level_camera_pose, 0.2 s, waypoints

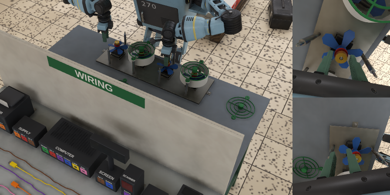R -213 1285 1667, 0 100 0, 22 0 97, 26. L 131 1332 1527, 0 100 0, 31 0 95, 40. Base. Camera 1445, 1 73 69, 100 -1 0
R447821667500600500522500597026 L533833632500600500531500595040 B500500500

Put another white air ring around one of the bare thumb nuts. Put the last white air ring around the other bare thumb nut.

R435820661500600500537500593026 L531828630500600500526500597026
